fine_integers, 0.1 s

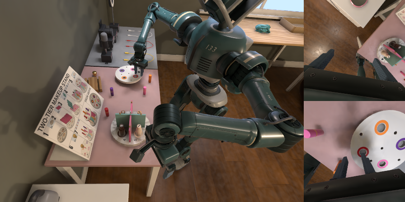R 270 -351 85, 0 -1 -100, 59 -81 0, 38. L 513 338 324, 0 0 -100, 0 -100 0, 110. Base. Camera 664 507 836, -35 -57 -74, -89 45 8
27020,-35089,8513,29833,9677,-78,3756,51343,33808,32388,31416,10,20,11000,0,0,0

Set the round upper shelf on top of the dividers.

26933,-35110,7814,29826,9672,-125,3756,51380,33818,32363,31419,9,16,11000,-7,-8,-3
